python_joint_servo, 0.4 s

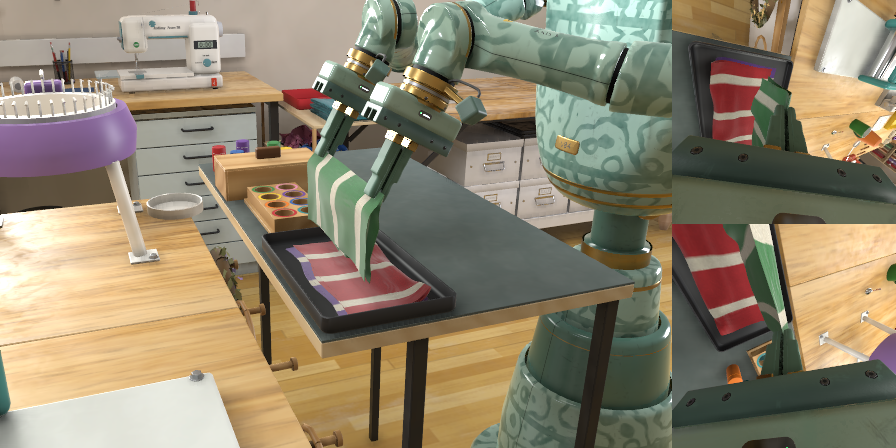R joints 66 2 -58 75 66 -112 0, 593 -3 167, 47 0 -88, 88 1 47, 2. L joints 69 35 -65 91 78 -99 -10, 596 197 166, 47 1 -88, 88 -1 47, 2. Torso joints 414. Base. Camera 934 939 427, -33 -87 -35, -94 35 1
right.servo_j([1.145, 0.040, -1.020, 1.304, 1.148, -1.956, 0.006])
right.gripper.move(0.002)
left.servo_j([1.204, 0.604, -1.138, 1.595, 1.365, -1.732, -0.170])
left.gripper.move(0.002)
torso.move(0.414)
base.move(0.000, 0.000, 0.000)

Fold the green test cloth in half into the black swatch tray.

right.servo_j([1.200, -0.016, -1.055, 1.084, 0.983, -1.687, -0.160])
right.gripper.move(0.001)
left.servo_j([1.199, 0.539, -1.120, 1.425, 1.208, -1.557, -0.318])
left.gripper.move(0.000)
